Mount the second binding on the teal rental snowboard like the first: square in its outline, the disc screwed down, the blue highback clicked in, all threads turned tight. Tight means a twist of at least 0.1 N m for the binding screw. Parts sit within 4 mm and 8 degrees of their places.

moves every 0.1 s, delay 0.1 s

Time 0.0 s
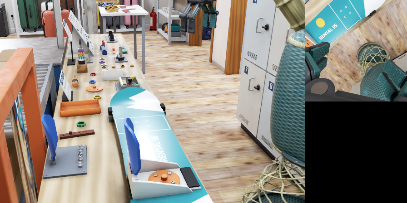C522 R537546522499600500567501574112e613496616

hold
R500497500
R500490500e500491500
R500482500e500482500
R501478500e500478500
R501481500e500480500
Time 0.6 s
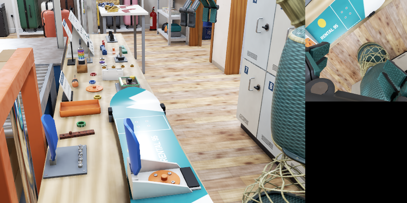C522 R538539522499600500567501574112e613490616

R500487500e500485500
hold
R500500500
hold
hold
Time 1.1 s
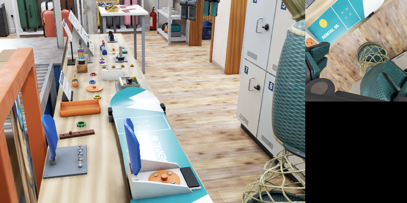C522 R537536522499600500567501574112e613486616

hold
B501500502
B503500509
B507500520
R499500499 B511500531
B515501542
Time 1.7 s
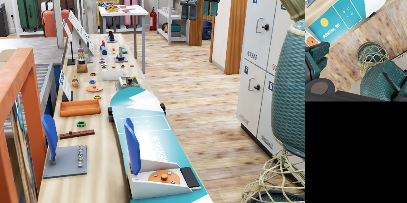C522 R537536520499600500565501576112e610486615

R500500499 B518501553
B521501560
B524501566
R500500500 B526502573
B527502576
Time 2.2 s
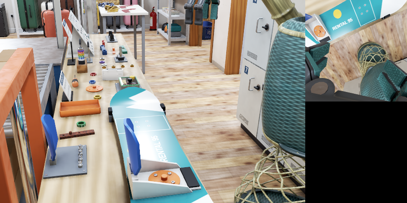C522 R537536496499600500546501589112e582486604

B528502576
B527502575
B526502573
B525502569
B523502563
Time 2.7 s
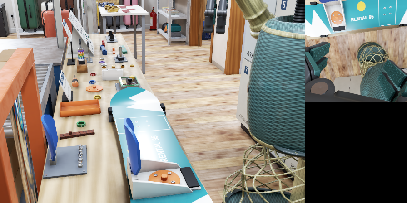C522 R543536468499600499518501598112e556486585

B520501556
B517501546
B513501537
R500500501 B510501527
B505500515
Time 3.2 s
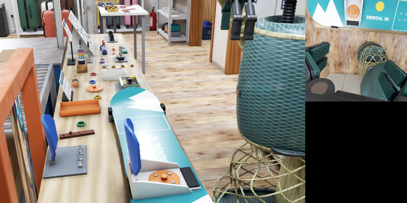C522 R551536453499600499501501600112e545486572

R499499501
R500499501
hold
hold
hold
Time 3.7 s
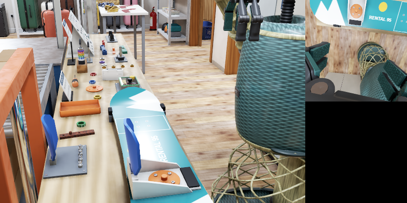C522 R552536451499600499498501600112e543486570

hold
R496503509500504500460
R490508520500508500460
R485511532500512500460
R482514539500515500460e494492539
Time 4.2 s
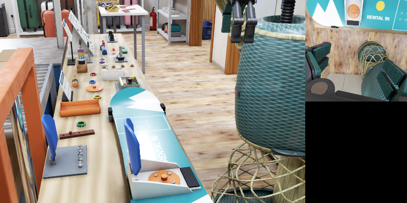C522 R550538455499600499504501600100e542485575

R480516543500517500478e496492543
R479516545500518500500e496493544
R478516546501518500500e497494544
R478517546501517500500e500495542
R479517545501517500500e501496542
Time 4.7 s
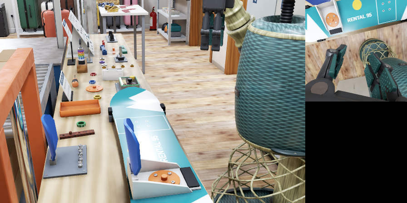C522 R538548481499600499539501592054e540481603

R479516545500518500500e502497541
R478516545500518500500e504498540
R478517546501518500500e505499539
R479516545501518500500e506499537
R479517545501518500500e507500537
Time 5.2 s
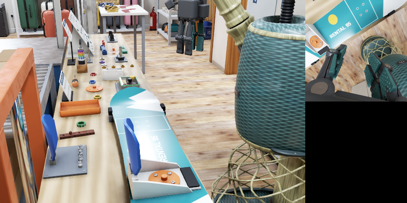C522 R526558506500600499567501574054e542480626

R479517545501517500500e508501536
R478517546501518500500
R478516545501518501500
R479516545500518501500
R479516545500518500500
